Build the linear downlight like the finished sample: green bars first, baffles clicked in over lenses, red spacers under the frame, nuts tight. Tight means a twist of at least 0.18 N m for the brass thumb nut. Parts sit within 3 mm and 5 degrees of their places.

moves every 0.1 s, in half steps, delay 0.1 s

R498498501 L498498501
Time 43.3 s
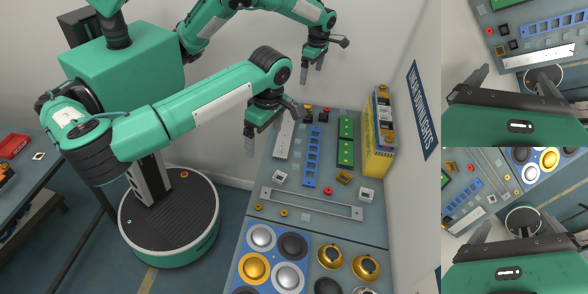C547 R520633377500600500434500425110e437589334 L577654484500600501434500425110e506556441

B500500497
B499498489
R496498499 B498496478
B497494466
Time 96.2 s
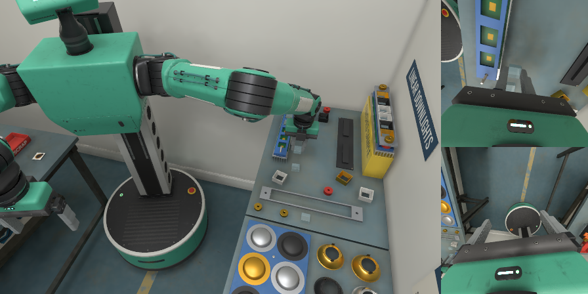C547 R399633320500600501400500497110e311589352 L561698433501600500597499475027e509591376

L475474599500508500500
L476494605500506500500
L477504600500506500500
L481510572
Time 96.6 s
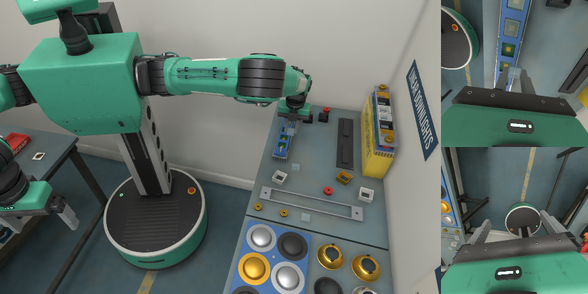C547 R399632320500600501400500497110e311589352 L556693452500600500596500470027e516588384

L487514544500502500500
L494508519
hold
L498498501
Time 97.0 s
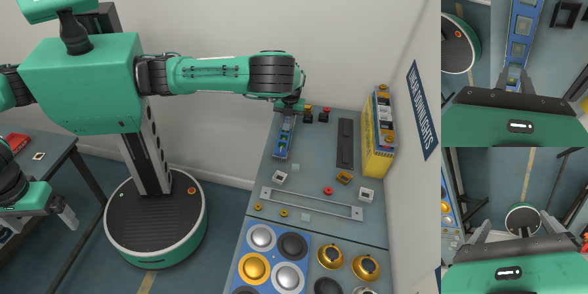C547 R398633320500600501400500497110e311589352 L554696460500600500595500469027e522590390

hold
hold
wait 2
L498504501
L498512501
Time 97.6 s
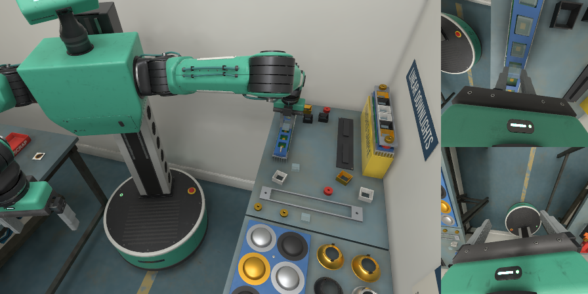C547 R399633320500600501400500497110e311589352 L554696460500600500595500469027e522590390

L499514502
L499512502e505500506
L498512501
L498510501
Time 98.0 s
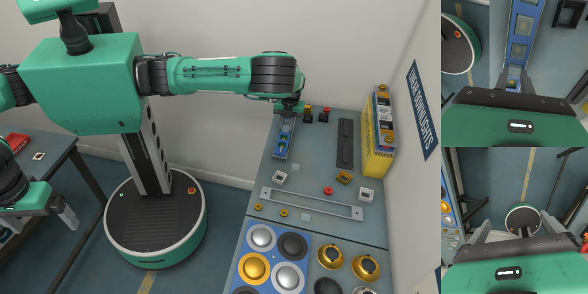C547 R399633320500600501400500497110e311589352 L554698460500600500595500469027e523591391

hold
hold
hold
L497498503500500500511
hold
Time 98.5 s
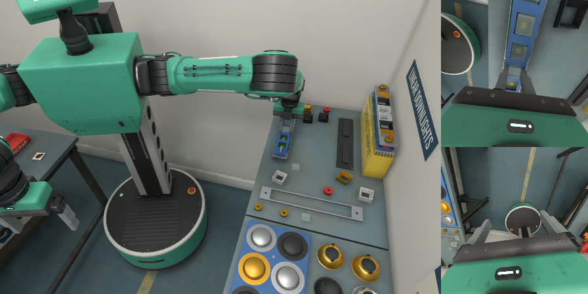C547 R399633320500600501400500497110e311589352 L554700460500600500595500469027e524591392

hold
hold
L498490499
L498474499
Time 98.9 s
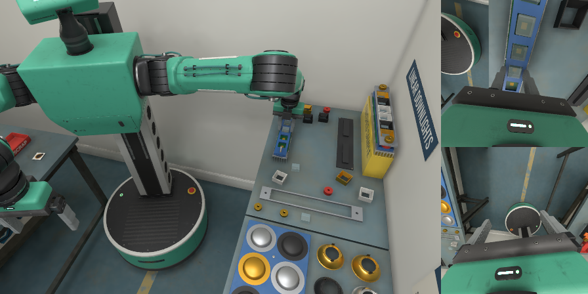C547 R399633320500600501400500497110e311589352 L554700461500600500595500469038e524591392

L501458484500500500503
L501446454500496500500
L502452421500492500500
L502472399500490500500
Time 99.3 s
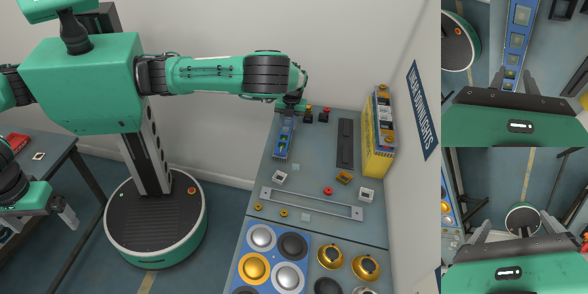C547 R399633320500600501400500497110e311589352 L555691454500600500596500471041e519588387

L505492389500490500500
L506500385500490500500e431498445
L505506389500490500500
L503516397498492499500
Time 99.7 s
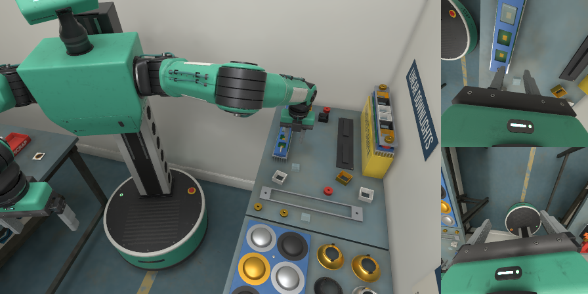C547 R399633320500600501400500497110e311589352 L556690431500600501598500478041e504586374

L503526418498494501500
L502530449498496501500
L500524479
L499510496
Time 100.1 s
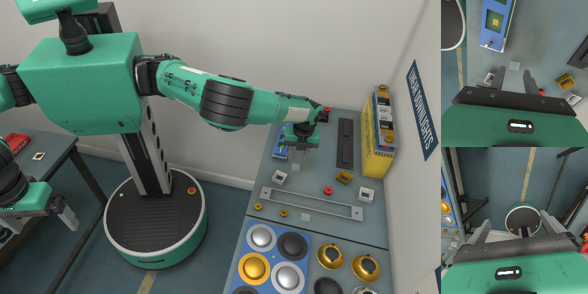C547 R399633320500600501400500497110e311589352 L557696415500600500598500482041e496590367

L498500501
hold
hold
hold
hold
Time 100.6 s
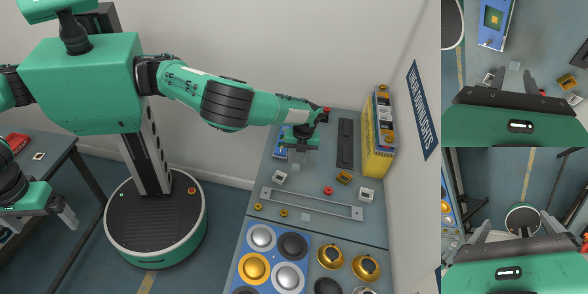C547 R398633320500600501400500497110e311589352 L557696415500600500598500482041e496590367

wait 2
L498508501
L499520502500502500500
L500534500501504498500
L500540500e514520502
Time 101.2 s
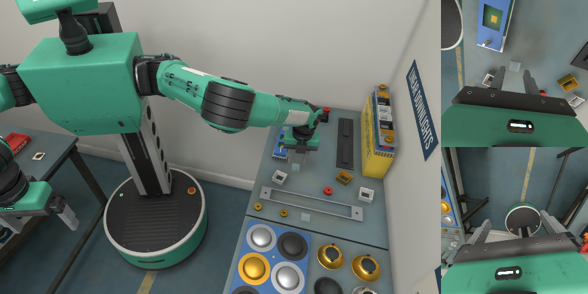C547 R398633320500600501400500497110e311589352 L557698415500600500598500482041e497592367

L498532501500502500500
L497518503
L498506501
hold
